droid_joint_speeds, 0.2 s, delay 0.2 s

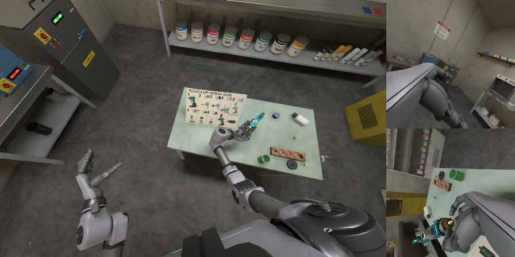R joints 3 -2 65 -66 -85 -120, 386 -441 190, 40 -92 -3, -65 -26 -71, 17, tips 15 25 108, 23 69 109, 5 43 74, -11 40 66, -27 37 59. L joints -40 23 139 -36 -25 121, 383 286 452, 78 -52 -36, -61 -77 -22, 96, tips 15 12 123, 26 -105 124, 5 -106 125, -16 -106 122, -40 -102 103. Torso joints 711. Base. Head -18 69. Camera 213 -17 958, 34 -11 -93, -31 -95 0

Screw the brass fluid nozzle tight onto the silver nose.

[0.29, 0.05, -0.91, -0.39, -0.36, -0.37, 0.82, 0.000, 0.000, 0.000, 0.000, 0.000, 0.000, 0.000, 0.000, 0.000, 0.000, 0.000, 0.000, 0.000, 0.000, 0.000, 0.00, 0.01, 0.00, -0.01, 0.00, 0.02, 0.00, 0.000, 0.000, 0.000, 0.000, 0.000, 0.000, 0.000, 0.000, 0.000, 0.000, 0.000, 0.000, 0.000, 0.000, 0.000, 0.000, 0.000, 0.000, 0.00, 0.00, 0.00]
